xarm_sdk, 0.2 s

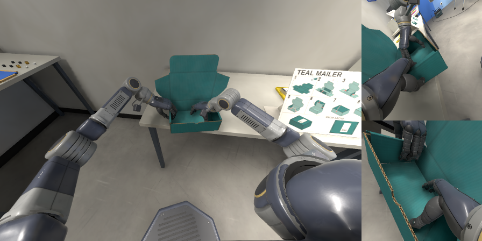R 527 -236 796, 2 1 -100, 92 39 2, 96, tips 16 -7 122, 21 106 124, 6 109 125, -13 106 122, -28 105 102. L 561 -66 816, -3 -14 -99, 19 97 -14, 4, tips 16 -52 120, 21 -70 124, 5 -71 123, -12 -71 121, -27 -89 109. Base. Camera 109 -21 1295, 65 -17 -74, -25 -97 0
right.set_servo_cartesian([527.4, -235.6, 796.4, 178.7, 0.2, 112.9])
right.set_gripper_position(850)
right.move_thumb(16.0, -7.4, 122.4)
right.move_index(21.2, 106.1, 124.0)
right.move_middle(5.7, 108.8, 124.8)
right.move_ring(-12.7, 106.5, 121.8)
right.move_little(-28.3, 104.6, 102.1)
left.set_servo_cartesian([561.3, -66.0, 816.4, -171.8, 0.1, 169.2])
left.set_gripper_position(34)
left.move_thumb(16.0, -52.0, 120.3)
left.move_index(20.6, -70.4, 124.2)
left.move_middle(4.5, -71.3, 123.4)
left.move_ring(-12.4, -71.2, 120.9)
left.move_little(-27.1, -88.5, 109.2)
base.move(0.0, 0.0, 0.0)

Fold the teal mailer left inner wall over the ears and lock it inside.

right.set_servo_cartesian([526.6, -236.7, 791.2, 179.5, 0.1, 112.8])
right.move_thumb(15.7, -8.2, 122.3)
right.move_index(21.1, 105.6, 123.8)
right.move_middle(4.6, 108.3, 125.6)
right.move_ring(-12.7, 106.6, 121.8)
right.move_little(-28.3, 104.7, 102.1)
left.set_servo_cartesian([562.3, -64.6, 817.6, -171.1, -0.1, 169.7])
left.set_gripper_position(0)
left.move_thumb(18.0, -72.9, 109.3)
left.move_index(20.6, -54.7, 120.3)
left.move_middle(4.6, -67.1, 121.9)
left.move_ring(-12.4, -67.9, 120.5)
left.move_little(-27.2, -85.8, 110.2)
base.move(0.0, -0.1, 0.0)
